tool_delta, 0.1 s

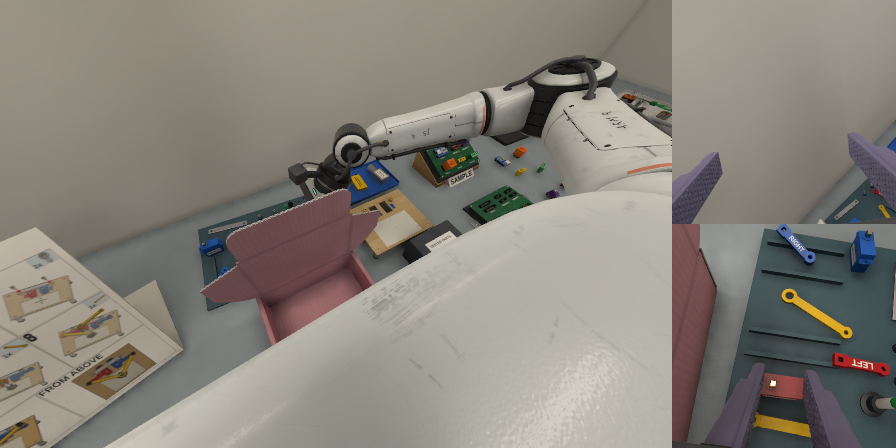R -91 458 281, -45 87 -21, -42 0 91, 39. L -425 -4 68, 11 28 95, 98 13 -15, 128. Base. Head -30 54. Camera 510, 0 81 58, 100 0 0

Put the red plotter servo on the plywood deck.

R503501492501500499462 B500500500
